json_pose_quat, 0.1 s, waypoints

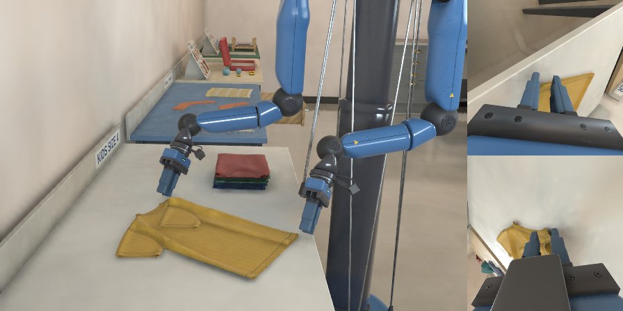R 376 -466 36, 61 -1 -80, -80 2 -61, 22. L 388 -1 36, 60 -2 -80, 80 -2 60, 22. Base. Camera 1481 371 605, -83 -45 -31, -48 88 2
{"right": {"position": [0.376, -0.466, 0.036], "rotation": [0.224, -0.662, 0.678, -0.228], "gripper": 0.022}, "left": {"position": [0.388, -0.001, 0.036], "rotation": [0.229, 0.679, 0.662, 0.221], "gripper": 0.022}, "base": [0.000, 0.000, 0.000]}

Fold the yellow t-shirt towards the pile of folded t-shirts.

{"right": {"position": [0.386, -0.470, 0.067], "rotation": [0.184, -0.674, 0.690, -0.188], "gripper": 0.025}, "left": {"position": [0.398, 0.002, 0.067], "rotation": [0.189, 0.691, 0.674, 0.181], "gripper": 0.026}}
